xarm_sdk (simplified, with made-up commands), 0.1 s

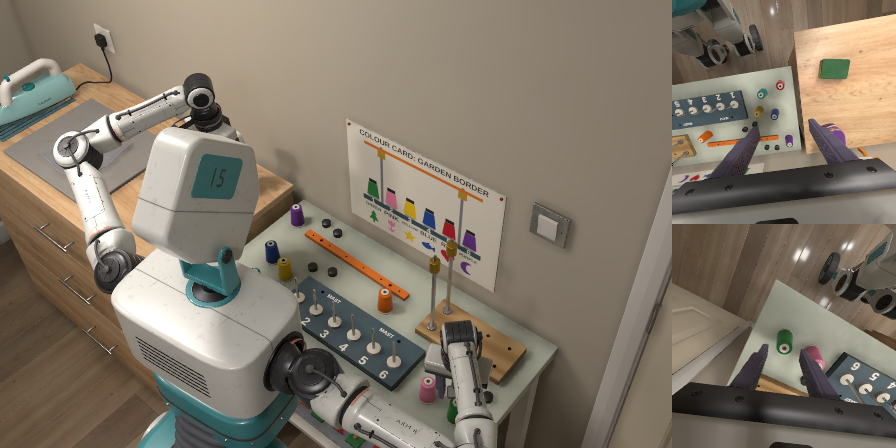R 327 -389 88, 14 3 -99, -22 98 0, 58. L 442 310 326, 9 -1 -100, 14 99 0, 90. Base. Camera -547 -761 1554, 57 43 -70, 56 -83 -6
right.set_servo_cartesian([327.5, -389.1, 88.4, -179.8, 8.2, -167.2])
right.set_gripper_position(383)
left.set_servo_cartesian([442.0, 309.7, 325.7, -180.0, 4.9, 172.0])
left.set_gripper_position(598)
base.move(0.0, 0.0, 0.0)

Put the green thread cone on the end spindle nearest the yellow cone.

right.set_servo_cartesian([327.2, -388.8, 85.1, -179.7, 8.2, -167.3])
left.set_servo_cartesian([442.1, 309.7, 325.6, -180.0, 4.9, 172.0])
